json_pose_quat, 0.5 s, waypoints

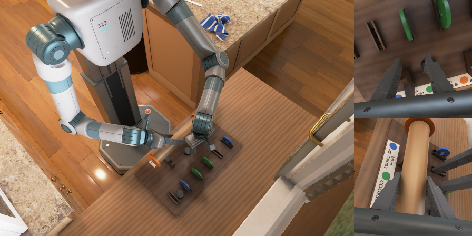R 471 -29 105, 35 67 -65, 88 0 47, 49. L 564 14 77, -1 1 -100, -18 -98 -1, 48. Base. Camera 839 -405 1248, -34 35 -87, 72 70 -1
{"right": {"position": [0.471, -0.029, 0.105], "rotation": [0.087, -0.577, -0.703, -0.407], "gripper": 0.049}, "left": {"position": [0.564, 0.014, 0.077], "rotation": [0.003, -0.996, 0.089, 0.003], "gripper": 0.048}, "base": [0.000, 0.000, 0.000]}

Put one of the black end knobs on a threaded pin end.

{"right": {"position": [0.416, -0.029, 0.117], "rotation": [0.087, -0.575, -0.703, -0.409], "gripper": 0.039}, "left": {"position": [0.522, -0.015, 0.073], "rotation": [0.004, -0.996, 0.089, 0.003]}}
